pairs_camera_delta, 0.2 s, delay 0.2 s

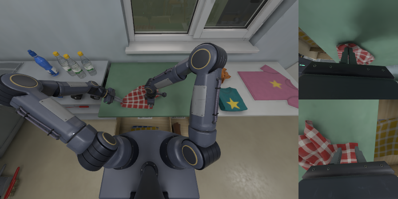R 14 29 777, 0 50 87, -6 87 -49, 40. L -227 10 787, 64 39 66, 1 -87 50, 2. Base. Head 0 60. Camera 1481, 0 -50 -87

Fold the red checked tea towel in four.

R: position x=+2 y=+1 z=+0 | L: position x=+0 y=+0 z=+0 grip=-1 | base forward=+0 left=+0 turn_left=+0.0
